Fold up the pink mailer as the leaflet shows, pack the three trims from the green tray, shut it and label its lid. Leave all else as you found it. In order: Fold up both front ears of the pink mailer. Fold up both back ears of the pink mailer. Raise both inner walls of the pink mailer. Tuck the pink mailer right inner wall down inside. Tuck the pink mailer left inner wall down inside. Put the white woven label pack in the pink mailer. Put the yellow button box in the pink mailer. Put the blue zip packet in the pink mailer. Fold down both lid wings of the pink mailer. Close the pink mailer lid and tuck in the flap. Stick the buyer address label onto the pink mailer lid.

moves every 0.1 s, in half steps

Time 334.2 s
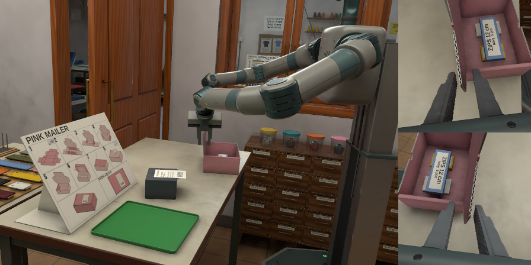C514 R515600671498579438400503506019e590535755 L511600598504579561600497497013e560533490

hold
hold
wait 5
L500496500
hold
hold
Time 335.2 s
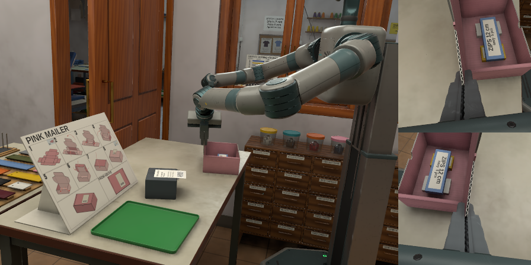C514 R515600671499579438400503506002e590535755 L511599598505579561600497497002e560533490

hold
hold
R510498499502522504500 L510500499500478504500
R518498496503546506500 L518500500499456506500
R526500495503564508500 L529500503499438506500
R531500492501570506500 L531500506501432506500e541536473
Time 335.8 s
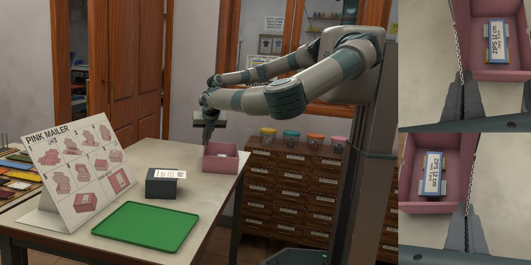C514 R517600671485579441403500525002e597534759 L513600598491579561599500515002e563533486

R529500489501572506500e558508527 L529500509501430506500e541558489
R526502485499572506500e552528514 L523500511503430506500
R524502483499572506500 L522502514503430506500
R522502481499570506500 L520502516503430508500
R518504480497570506500 L516502518505430507500
